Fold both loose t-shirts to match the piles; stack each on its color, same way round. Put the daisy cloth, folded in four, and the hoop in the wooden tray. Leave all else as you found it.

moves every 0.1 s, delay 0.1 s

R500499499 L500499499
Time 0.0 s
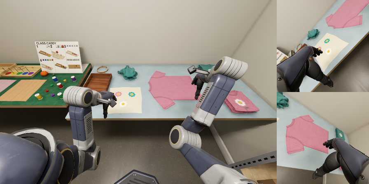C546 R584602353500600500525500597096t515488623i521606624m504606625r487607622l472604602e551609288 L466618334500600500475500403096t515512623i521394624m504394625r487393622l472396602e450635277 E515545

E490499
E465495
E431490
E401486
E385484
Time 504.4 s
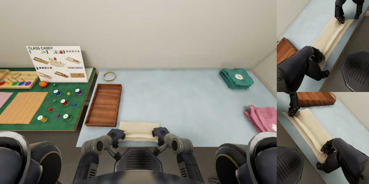C555 R535679280495599483461514591041t515519624i521574625m504575625r488575622l472577609e554613191 L476678277502599483451486414040t515481625i521426626m504425625r488425622l473423610e463611189 E500555

R503494491500497500500 L497489501501504499500
R504491498501494500500 L497488501501505499500
R506487501502493501500 L495486501502505499500
R509484501502493501500 L494485502502505499500
R512480501502493501500 L494483502501504499500
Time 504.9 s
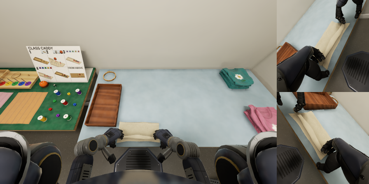C555 R537674277496599485454511588041t515519624i521574625m504575625r488575622l472577609e558609187 L474671277503599486444490418040t515481625i521426626m504425625r488425622l473423610e461610188 E500555

R513477503502493501500 L494482503501504499500
R512477504501493501500 L494482504501504499500
R511480504501494501500 L494484505501504499500
R510484504501496501500 L495488504
R508488503500497500500 L496491503500501500500
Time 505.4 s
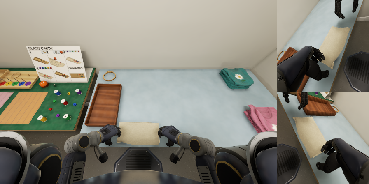C555 R543662279496599488443507582041t515519624i521574625m504575625r488575622l472577609e564609188 L471662279504599488438493422040t515481625i521426626m504425625r488425622l473423610e458613190 E500555

L498495501500501500500
R501498500500500500500
hold
R500500500
Lt500503500i500497500m500497500r500497500l500496500
R501499501 L502500501500501500500t500511500i500488500m500488500r500488500l500488500
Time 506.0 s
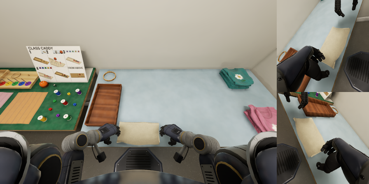C555 R545660279496599488442507581041t515519624i521574625m504575625r488575622l472577609e565611189 L470660279504599488437493423040t515481625i521426626m504425625r488425622l473423610e458614192 E500555

R502498501 L504499502500503500500t500511500
R504497501501501500500 L505499502500504500500
R505496502 L506499503500505499500
R506496502501502501500 L508499503500506499500
R506495502502502501500 L510499504501507500500
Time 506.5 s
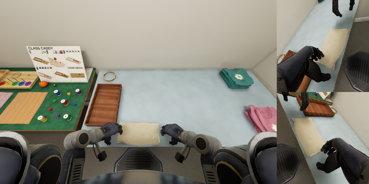C555 R547659280496599489442506582041t515519624i521574625m504575625r488575622l472577609e565611189 L472660280504599488433493426063t515492625i521414626m504414625r488413622l473411609e456616194 E500555

R508494503502502501500 L511499504501508500500l500499500
R508493503502502501500 L512498504500509499500
R509493503502502501500 L513499505500510499500
R510493503502502501500 L514499506500510499500
R510493504502502501500 L514499506500510499500
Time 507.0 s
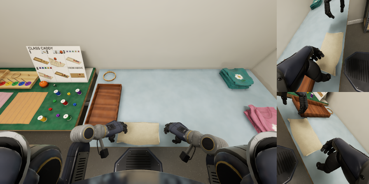C555 R551656281493600493446502584041t515519624i521574625m504575625r488575622l472577609e563611189 L478659283502599488422495438064t515493625i521414626m504414625r488413622l473411609e452621200 E500555

R510493504502503501500 L514499505501511499500
R510492503502503501500 L514499505501511499500
R510492503502502501500 L514500505500510500500
R510493503502502501500 L514500505501510500500
R510493503502503501500 L514500504501511499500
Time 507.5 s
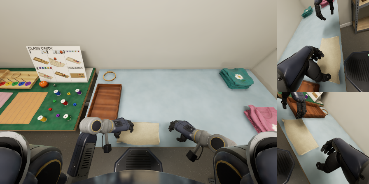C555 R556651284491600497449498586041t515519624i521574625m504575625r488575622l472577609e562612190 L486659286501599489411496455064t515493625i521414626m504414625r488413622l473411609e450628210 E500555

R510493503502503501500 L514500505500511499500
R510492503502503501500 L514501505500511499500
R510492504502502501500 L515503506500510498500
R510492504502502501500 L516505506500510498500
R510493503502503501500 L517507505501511499500
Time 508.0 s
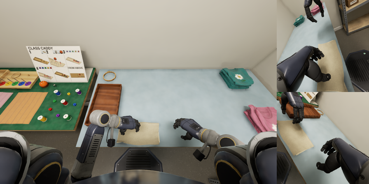C555 R562647286488599502454493588041t515519624i521574625m504575625r488575622l472577609e561614192 L494660289500599489404498474064t515493625i521414626m504414625r488413622l473411609e449632221 E500555

R510493503502503501500e496507507 L516508505501511499500
R510493503502502501500 L514510504500510498500
R510492503502502501500 L513511504500510498500
R510492503502503501500 L511512503500511499500
R509492503502503501500 L509514502501510499500
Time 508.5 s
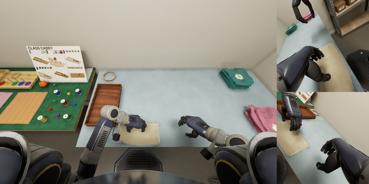C555 R567643288486599506458489590041t515519624i521574625m504575625r488575622l472577609e559617195 L502665291501599489400500493064t515493625i521414626m504414625r488413622l473411609e449634231 E500555

R509493503502502501500 L506517500501507499500
R508494502502502501500 L503519499500503499500
R507494502501502501500 L501520500
R507494501501502501500 L500521500
R506495501 L500518499
